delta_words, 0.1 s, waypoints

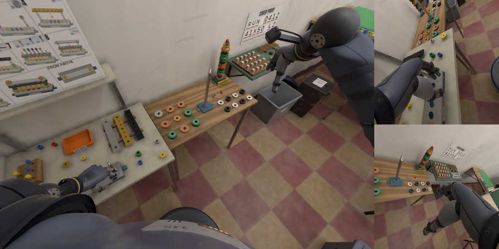R 294 333 432, 0 100 0, 18 0 98, 96, tips 15 -12 123, 21 106 124, 4 106 125, -13 107 122, -28 104 102. L -324 641 158, -5 100 3, -53 -1 -85, 31, tips 15 -24 124, 24 -70 125, 7 -69 126, -10 -40 63, -22 -39 57. Base. Camera 1521, 0 82 58, 100 0 0

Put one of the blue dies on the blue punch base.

R left 1 L right 62 down 9 away 42 cw 1 tipright 1 close 1t500500500i500501501m500500500r500500503l500500502 B499500500
